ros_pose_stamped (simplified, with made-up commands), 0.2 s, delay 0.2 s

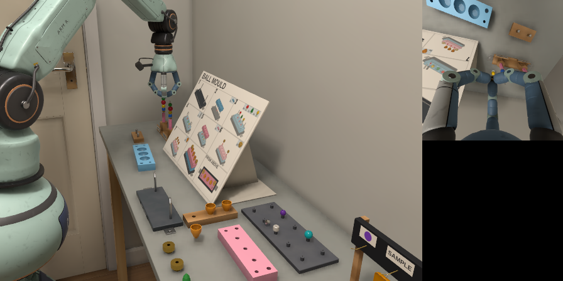R 415 389 171, -1 0 -100, 29 96 -1, 7, tips 0 -12 132, 9 5 132, -9 5 132. Base. Camera 82 -896 514, 34 87 -35, 93 -36 1
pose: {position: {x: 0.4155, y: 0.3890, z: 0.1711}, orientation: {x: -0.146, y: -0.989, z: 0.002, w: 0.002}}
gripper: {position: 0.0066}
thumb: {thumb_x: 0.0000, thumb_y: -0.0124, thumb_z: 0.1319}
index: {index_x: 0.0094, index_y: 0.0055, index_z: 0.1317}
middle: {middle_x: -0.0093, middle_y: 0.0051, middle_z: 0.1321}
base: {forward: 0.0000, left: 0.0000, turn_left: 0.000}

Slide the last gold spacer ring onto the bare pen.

pose: {position: {x: 0.4423, y: 0.4244, z: 0.1692}, orientation: {x: -0.146, y: -0.989, z: -0.001, w: 0.001}}
gripper: {position: 0.0000}
thumb: {thumb_x: 0.0000, thumb_y: -0.0080, thumb_z: 0.1293}
index: {index_x: 0.0029, index_y: 0.0020, index_z: 0.1272}
middle: {middle_x: -0.0029, middle_y: 0.0016, middle_z: 0.1276}
base: {forward: 0.0000, left: -0.0001, turn_left: 0.000}
